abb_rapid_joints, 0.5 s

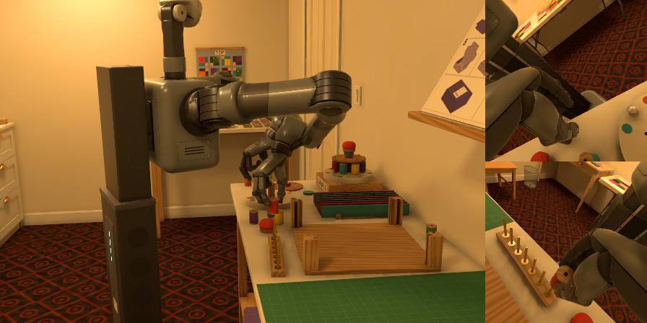R joints 83 72 -100 126 -69 88 69, 261 -193 134, 4 -24 -97, -100 1 -5, 23, tips 16 27 123, 25 67 124, 6 67 124, -14 43 56. L joints 84 48 -92 103 -61 92 52, 338 68 140, 0 1 -100, 97 -26 0, 26, tips 17 -26 123, 25 -68 125, 6 -68 125, -13 -40 66. Torso joints 656. Base. Camera -427 -1402 560, 43 88 -22, 90 -44 -2
T_ROB_R: MoveAbsJ [82.9,72.4,-100.3,126.4,-69.0,87.8,69.0], vmax, fine, tool0;
T_ROB_R: g_MoveTo 23.2;
T_ROB_R: Set_thumb [16.0,27.5,123.5];
T_ROB_R: Set_index [25.4,67.4,124.4];
T_ROB_R: Set_middle [5.6,66.8,124.1];
T_ROB_R: Set_ring [-13.6,42.9,56.1];
T_ROB_L: MoveAbsJ [83.9,48.0,-92.3,103.2,-60.8,92.2,51.6], vmax, fine, tool0;
T_ROB_L: g_MoveTo 25.7;
T_ROB_L: Set_thumb [16.7,-25.8,123.3];
T_ROB_L: Set_index [25.4,-67.8,125.0];
T_ROB_L: Set_middle [5.6,-68.4,125.0];
T_ROB_L: Set_ring [-13.1,-40.5,66.4];
Set_torso [655.6];
Set_base [0.0,0.0,0.0];

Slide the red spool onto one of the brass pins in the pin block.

T_ROB_R: MoveAbsJ [80.4,71.1,-101.4,124.0,-70.8,86.4,67.0], vmax, fine, tool0;
T_ROB_R: g_MoveTo 8.5;
T_ROB_R: Set_thumb [16.8,35.8,121.8];
T_ROB_R: Set_index [25.4,62.7,123.5];
T_ROB_R: Set_middle [5.6,64.0,122.5];
T_ROB_R: Set_ring [-13.5,43.0,55.9];
T_ROB_L: Set_thumb [16.8,-25.9,123.3];
T_ROB_L: Set_index [25.7,-67.8,125.0];
T_ROB_L: Set_middle [5.6,-68.6,124.9];
T_ROB_L: Set_ring [-13.2,-40.4,66.5];
